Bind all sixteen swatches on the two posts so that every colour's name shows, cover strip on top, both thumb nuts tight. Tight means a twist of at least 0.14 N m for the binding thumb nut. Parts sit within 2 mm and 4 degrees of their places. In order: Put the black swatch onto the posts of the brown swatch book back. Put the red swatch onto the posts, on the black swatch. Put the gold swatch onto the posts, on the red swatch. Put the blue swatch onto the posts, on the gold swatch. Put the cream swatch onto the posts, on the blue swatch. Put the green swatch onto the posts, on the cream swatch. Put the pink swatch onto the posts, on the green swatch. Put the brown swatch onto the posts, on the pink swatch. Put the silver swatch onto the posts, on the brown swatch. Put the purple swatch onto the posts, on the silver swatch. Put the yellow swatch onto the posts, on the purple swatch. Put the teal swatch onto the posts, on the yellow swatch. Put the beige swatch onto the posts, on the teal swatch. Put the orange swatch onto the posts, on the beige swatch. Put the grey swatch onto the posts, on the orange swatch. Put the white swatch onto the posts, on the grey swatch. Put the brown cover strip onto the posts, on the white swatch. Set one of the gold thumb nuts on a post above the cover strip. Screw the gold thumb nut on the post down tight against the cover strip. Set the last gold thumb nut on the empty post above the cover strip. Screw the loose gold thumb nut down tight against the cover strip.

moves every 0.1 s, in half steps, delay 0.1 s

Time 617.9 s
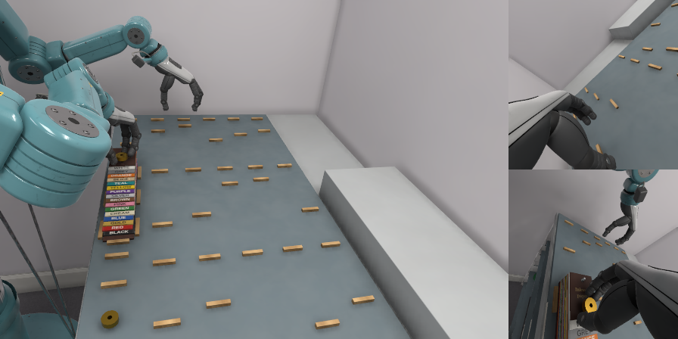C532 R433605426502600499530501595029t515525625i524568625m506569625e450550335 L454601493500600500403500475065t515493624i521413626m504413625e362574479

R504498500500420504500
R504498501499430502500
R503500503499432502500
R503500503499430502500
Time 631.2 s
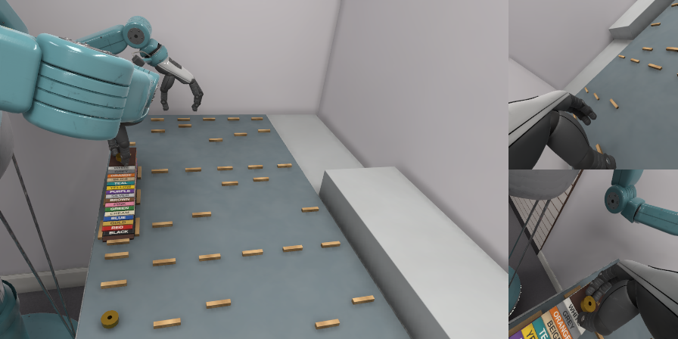C532 R433605426501600500439501579028t515525624i523568625m506568625e456534340 L454601493500600500403500475065t515493624i521413626m504413625e362574480

R500500500500402500500e457532576
R499500502500394500500
R497502501498392499500
R500498500498422499500
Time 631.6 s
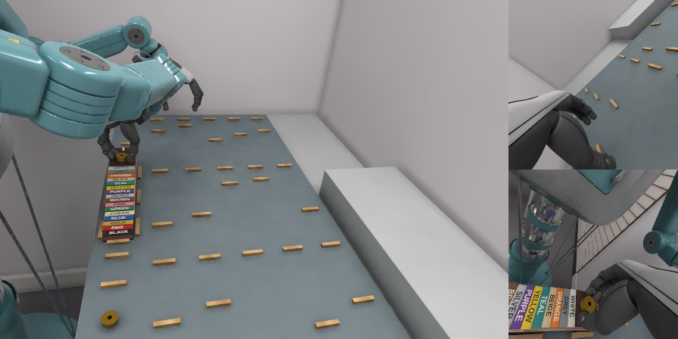C532 R433605426500600501402500520028t515525624i523568625m506568625e447541355 L454601493500600500403500475065t515493624i521413626m504413625e362574480

R500498500498466499500
R503500499499492497500
hold
hold
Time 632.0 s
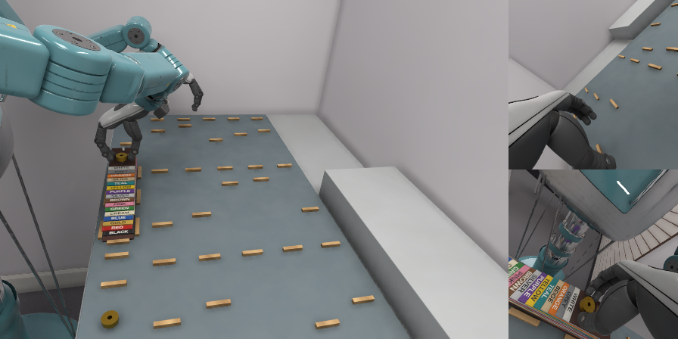C532 R433605426499600501400499494028t515525624i523568625m506568625e441539366 L454601493500600500403500475065t515493624i521413626m504413625e362574480

hold
Rt500503500i500497500m500497500
R500500500501502498500i500496500m500496500
Rt500503500i500496500m500496500
